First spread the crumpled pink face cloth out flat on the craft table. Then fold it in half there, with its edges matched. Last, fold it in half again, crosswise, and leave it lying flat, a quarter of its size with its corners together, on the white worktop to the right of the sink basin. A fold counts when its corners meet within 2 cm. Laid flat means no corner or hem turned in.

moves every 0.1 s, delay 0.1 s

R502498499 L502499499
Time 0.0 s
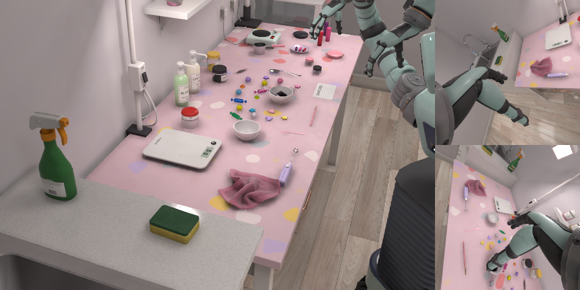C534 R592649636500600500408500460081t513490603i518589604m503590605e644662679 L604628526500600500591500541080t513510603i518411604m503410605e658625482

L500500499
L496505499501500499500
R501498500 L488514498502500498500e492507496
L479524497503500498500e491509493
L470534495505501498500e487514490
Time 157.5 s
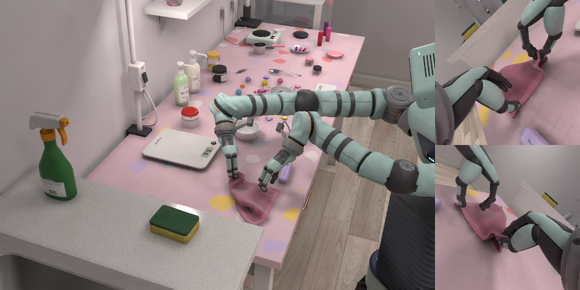C534 R515720538513596476496476403000t514533604i517546605m503543604e574693600 L539721528483598503564509576033t513484605i518438605m503438605e621690499

L510509508501500499500
L508511506i500499500
L504510502
L503506500
hold
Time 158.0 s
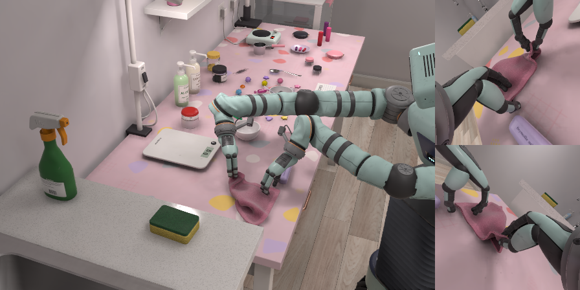C534 R515720539513596476496476403000t514533604i517546605m503543604e574693599 L542726531483599504564508576034t513483604i518437605m503437605e621693499

hold
Lt499502500
Lt499498500i500503500m500503500
Lt499496500i500505500m500505500
Li500505500
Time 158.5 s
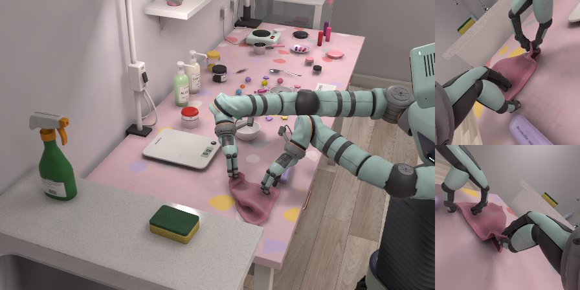C534 R515720539513596476496476403000t514533604i517546605m503543604e574693599 L542726531484599504564507576031t513483604i518439605m504439605e621693499

Li500505500m500505500
Lt500496500i500505500m500504500
Li500504500m500504500
Lt500495500
hold
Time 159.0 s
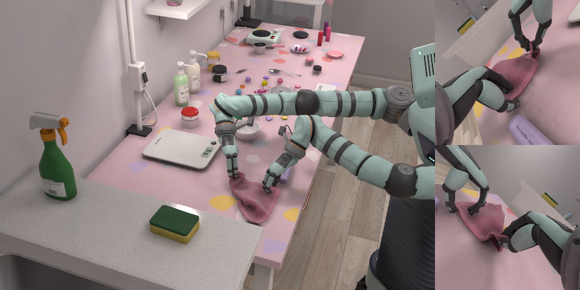C534 R515720539513596476496476403000t514533604i517546605m503543604e574693599 L542726531484599504564507576022t513480605i518446605m504445605e621693499

Lt499499500i500501500m500499501
Lt500493499i500506499m500502500
Lt500487497i500510497m500504499
Lt501484495i499511496m500505498
L502501499501500500500t501488496m500505499
R504498500 L502500499t500496499i500503500m500502501
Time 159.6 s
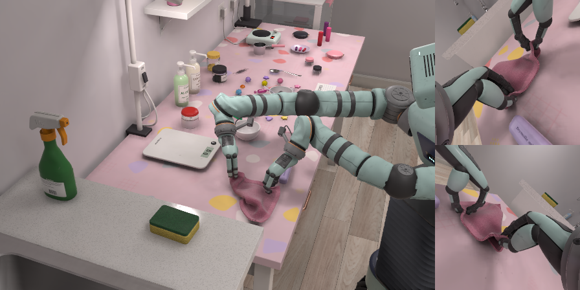C534 R515720538513596476496476403000t514533604i517546605m503543604e574693599 L541726531483599504564508576003t514468602i517454603m504449603e621694498

Lt500498500i500502500
L502500500t500499500i500501500m500500501
Lt500501500
Li500501500m500501501
Lt500495498i500504499m500502500
Lt501489497i500507498m500504500
hold
Lt501490497
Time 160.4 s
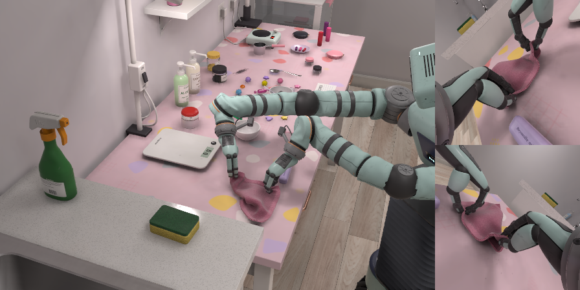C534 R515720538513596476496476403000t514533604i517546605m503543604e574693600 L541726531483599504564507576001t514468603i517456604m504452604e621693499

Lt501489496i499507497m500504499
Li499508497
R503497500 L502498499500501500500
R503487498499505501500e500505505 L500487494498504502500
R503476497498510503500e500506518 L497474488496508504500t501488496i500508497
R504468497497513504500 L496464485495512506500t500493498i500505498m500501500e501484480
R505465496496514505500 L496459483494514507500t500497499i501503499
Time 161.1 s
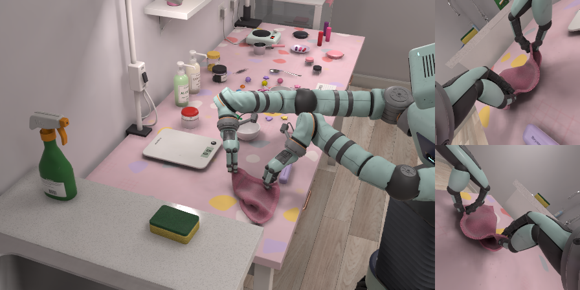C534 R515713537508596473487474404000t514533604i517546605m503543604e574695605 L540719528480598502570513570001t513468603i517456604m504454604e621691495

R504465494495515505500 L496458481493514506500m500501500
R503466494495516504500 L494460480493514506500t500496499
R502467494496516505500 L493462479494515507500
R502468493496517505500 L493463478493516508500
R503469493495518505500 L492464475493516508500
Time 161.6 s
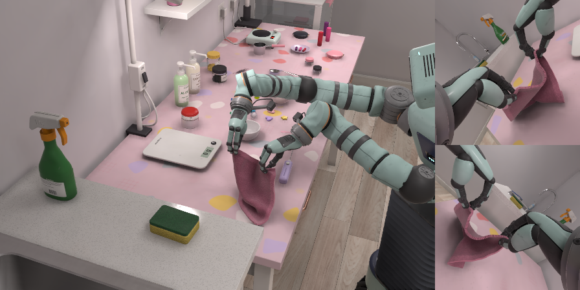C534 R515695534489593466462464415000t513533604i517546605m503544604e576689617 L535697517467594496584531545001t514468603i518456605m504453604e624682482

R503470492495518506500 L492465474493517508500
R503472492496517506500 L492469475493516508500t499494498i499505498
R502475493496516505500 L493472477493514507500t499493498i499506498m500502499
R502479494496513504500 L494476480494512506500t500491497i499507498m500503499e506495488
R502483495497510503500 L496481485495510505500t499496499i500504499m500501500
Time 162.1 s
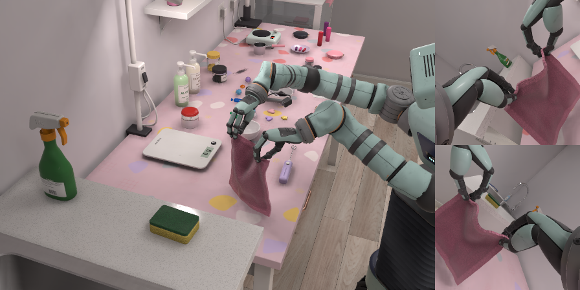C534 R515680530469588465441453434000t513533603i517546605m503544605e578681620 L530680504453588496587547513001t514468603i518456605m503454604e628678470

R502490497498506502500 L499489492m500501500
R502496499 L500496497
hold
L502499500i499504499
hold
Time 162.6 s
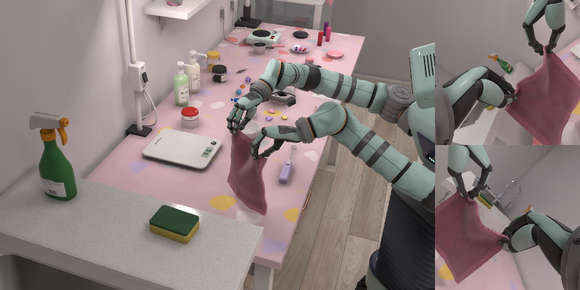C534 R515677529464587465438450440000t513533603i517546605m503544605e578679619 L528676501450587496586550506001t514468604i518456605m503454604e630677467

Lt499495498
Lt499494498i500505498
R501499499 L501499500m500502500
R500499499
hold
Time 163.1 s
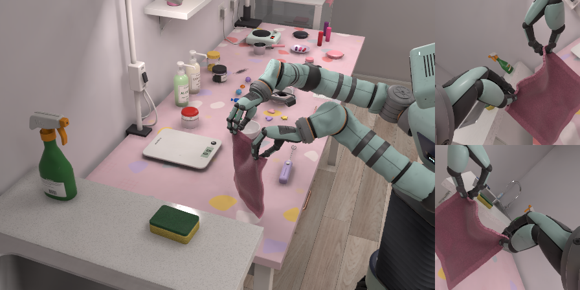C534 R514677529464587465438450440000t513533603i517546605m503544605e578679618 L528676501450587496586550506000t514469604i518457605m503455605e630677467

L502499500
R502498500
hold
hold
hold
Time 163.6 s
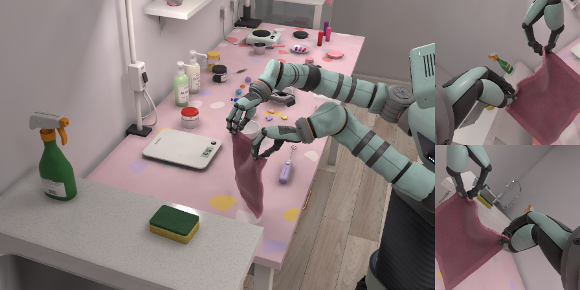C534 R514677529464587465438450440000t513533603i517546605m503544605e578679618 L528676501450587496586550506000t514469604i518457605m503455605e630677467

hold
hold
hold
hold
hold
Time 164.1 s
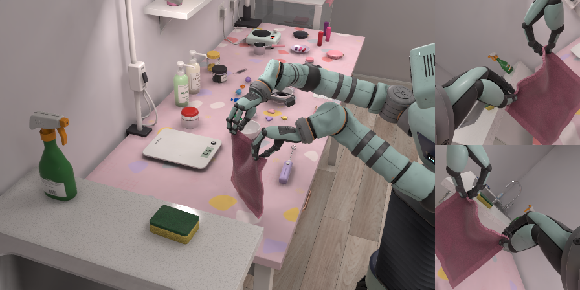C534 R514677529464587465438450440000t513533603i517546605m503544605e578679618 L528676501450587496586550506000t514469604i518457605m503455605e630677467

hold
hold
hold
hold
hold
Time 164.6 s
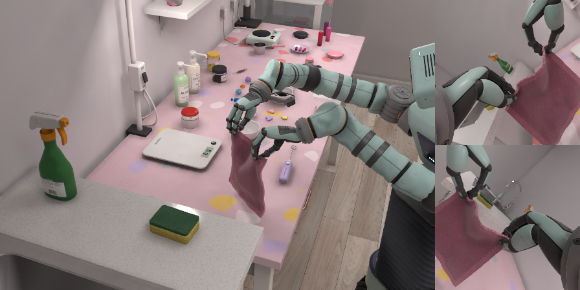C534 R514677529464587465438450440000t513533603i517546605m503544605e578679618 L528676501450587496586550506000t514469604i518457605m503455605e630677467

hold
hold
hold
hold
hold
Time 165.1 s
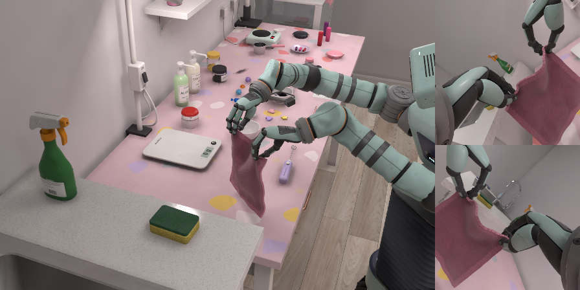C534 R514677529464587465438450440000t513533603i517546605m503544605e578679618 L528676501450587496586550506000t514469604i518457605m503455605e630677467

hold
hold
hold
hold
hold
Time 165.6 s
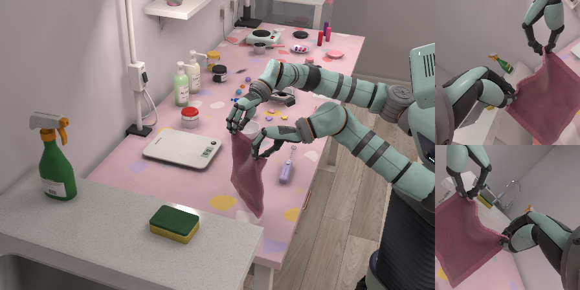C534 R514677529464587465438450440000t513533603i517546605m503544605e578679618 L528676501450587496586550506000t514469604i518457605m503455605e630677467

hold
hold
hold
hold
hold
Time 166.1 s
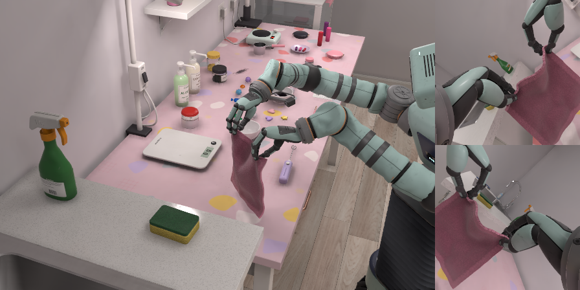C534 R514677529464587465438450440000t513533603i517546605m503544605e578679618 L528676501450587496586550506000t514469604i518457605m503455605e630677467

hold
hold
hold
hold
hold
R486499494498502502500 L487499492500499507500
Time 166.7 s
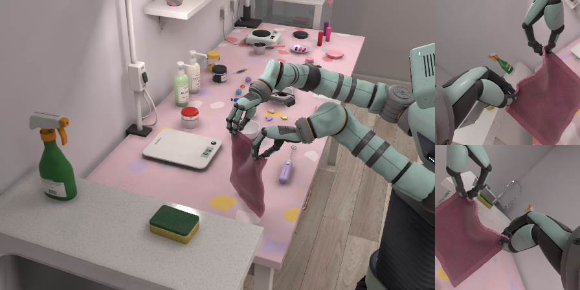C534 R514677529464587465438450440000t513533603i517546605m503544605e578679618 L528676501450587496586550506000t514469604i518457605m503455605e630677467

R470500488496504505500 L472501484499497515500
R461503484495505506500e494506467 L464504480499495518500t499493498
R459503483495505507500 L463503480500495519500t499491498i499506498m500502499
R465506486495505507500 L468507483499495515500t500490497i499507497
R475512490496504506500 L476513487499496509500t500488496i499509496m500503498
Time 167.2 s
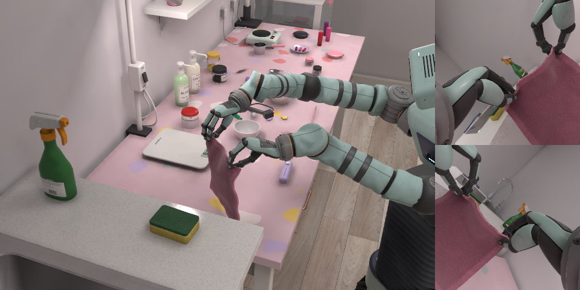C534 R496679522455580462438440449000t512533603i517546605m503544605e576681606 L510678491430571491570571512000t514468604i518456605m503455605e626682473

R496519499499501502500 L496519497500500498500t500487495i499511496m501504498
R517523507502498498500 L518522507500503487500t500485494i499512495m501505498
R532520512504496495500 L532520512500505483500t500487495i499511496m500504499e507503476
R539518515506494493500 L539518515501506483500t501485494i500512495m500504498e509502474
R539520516507492493500 L540520516501507485500e509507475
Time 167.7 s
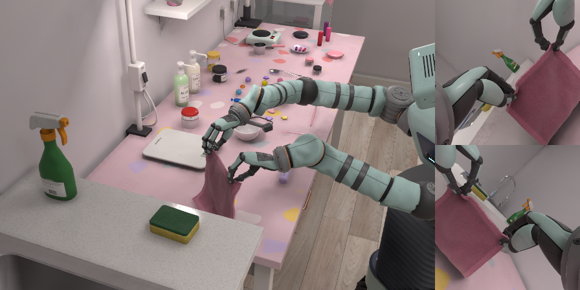C534 R500690524457582462438443446000t512533603i517546605m503544605e575687610 L515690493440580493579560509000t514468604i517456606m504457604e626686472

R537525515508492492500 L537525515501508487500i499512495e508511478
R534529514508492492500 L534529514501508488500e508512481
R533529513508493492500 L532529514501507488500
R531530512509493491500 L530531513500506488500
R528532511509494492500 L527532511500506488500
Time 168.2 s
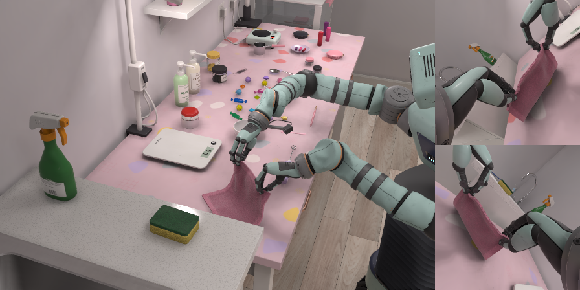C534 R521708533475593471440462429000t513533603i517546605m503544604e579689628 L536707502462592500592538497000t514468604i517457606m504458603e633692457

R524530509507495494500 L524530509500505490500
R521526508505496495500 L521527508500504493500
R518521507504497496500 L517522507500503495500
R514516505503497497500 L514516506500502496500t500489496i500508497m500501500
R508508503 L509509503t500493498i500506498m500499501
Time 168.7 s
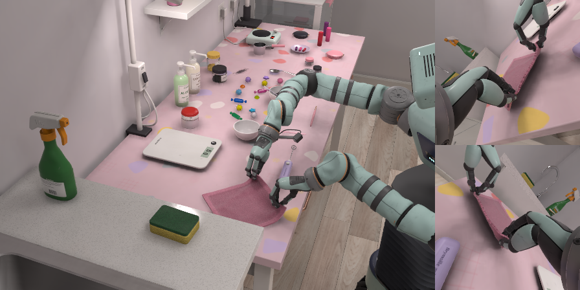C534 R531722538485597479443474422000t513533604i517546605m503544604e581691634 L546722507474596502596527490000t514468604i518457606m504458604e635698454

hold
hold
Lm500501500
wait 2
L501497500
R501497499
hold
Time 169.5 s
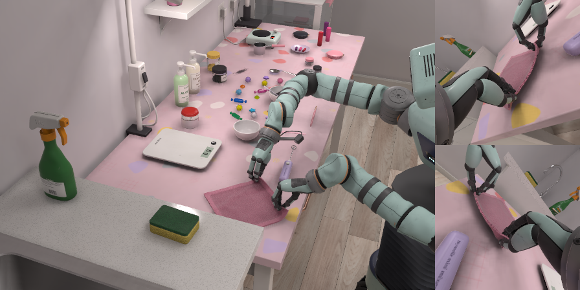C534 R532723538485597479443474422000t513533604i517546605m503544604e581692634 L547723507474597502596526490000t514468604i518457606m504457605e635698454

hold
hold
Rt501511496i500493498m500498499 Lt499494498i499504498m500500499
Rt500501499i500501500m500506501 Lt499502499i500496500m500493500
Rt500489501i500511501m500513501 Lt499511500i500486500m500488500
Rt500485501i500514501m500515501 Lt499514500m500487500
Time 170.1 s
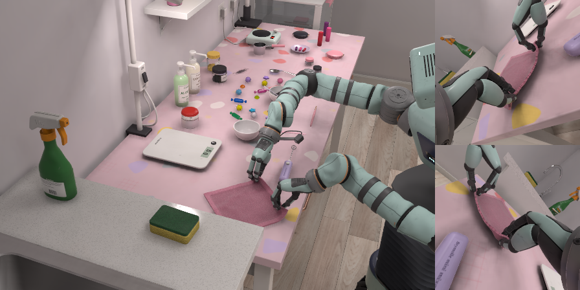C534 R532723538485597479443474422006t513531604i517549605m503550605e581692634 L547723507474597502596526490007t513471604i518452606m504451605e635698454

Rt500486501i500512500m500511500 Li500487500m500489501
Rt500493500
Ri500502500
hold
Lm500499500
hold
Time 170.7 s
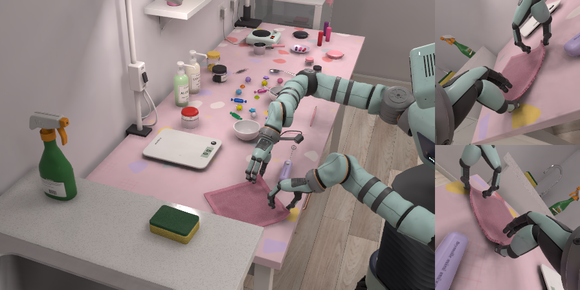C534 R532723538485597479443474422030t513518604i518561606m503560605e581692634 L547723507474597502596526490030t513482604i518439606m503439606e635698454

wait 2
R506492506 L504491500
R510485512501501500500 L507484499
R507479513502504498500 L509478497500496497500
R501477510504508495500e499485495 L509478493500492493500e498479504
R497480507507511493500 L507481491500489491500
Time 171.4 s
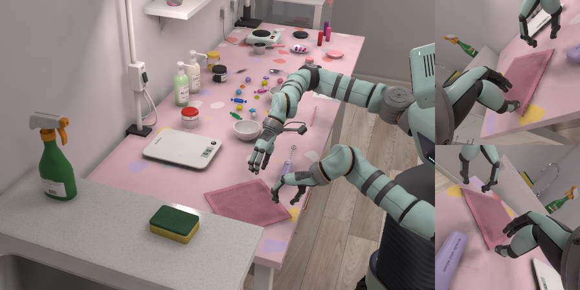C534 R534715544488598483437479425030t513518604i518561606m503560605e583686636 L550715506479598501598521496030t513482604i518439606m503439606e635691454

R495485505508513493500 L506485489500487489500
R495488505508513494500 L506489490500488490500
R497490504506510495500 L505490493500490492500
R499493502503505497500 L504493496500494495500
hold
